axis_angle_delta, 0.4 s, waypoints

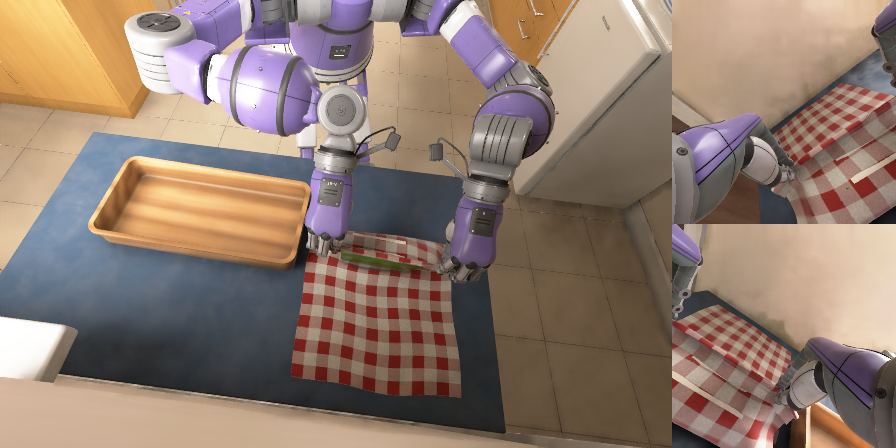R 630 -108 78, 11 -4 -99, 94 -31 12, 0, tips 14 38 125, 20 51 126, 4 50 125, -12 47 122. L 697 78 75, 11 -4 -99, -94 31 -12, 0, tips 15 -36 125, 21 -49 125, 4 -48 126, -12 -47 122. Base. Camera 874 -166 597, -48 12 -87, 15 99 5

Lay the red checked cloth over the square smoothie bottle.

right position: 1.5 -0.5 -2.3; rotation: -0.16 -0.98 0.14 1.4; thumb: 0.3 1.8 -0.6; index: 0.0 -1.0 -0.4; middle: 0.0 -0.3 -0.2
left position: 1.5 -0.4 -2.3; rotation: -0.38 -0.92 0.07 1.1; thumb: 0.2 -1.8 -0.6; index: 0.0 1.0 -0.4; middle: 0.0 0.4 -0.3; ring: 0.0 0.0 0.0
